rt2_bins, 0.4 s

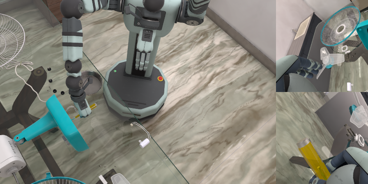R 579 -234 52, -8 -20 -98, 73 66 -19, 0, tips 15 33 103, 15 39 103, 5 39 51, -9 36 47. L 484 -17 423, 0 0 -100, -100 0 0, 81, tips 13 10 103, 18 -89 104, 3 -89 105, -11 -90 102. Camera 1059 -27 1133, -51 3 -86, -13 99 11

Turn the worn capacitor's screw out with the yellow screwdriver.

0 126 125 129 87 171 130 255 128 128 128 128 128 128 128 128 128 128 128 128 128 128 128 128 128 128 0 128 128 128 128 128 128 128 128 128 128 128 128
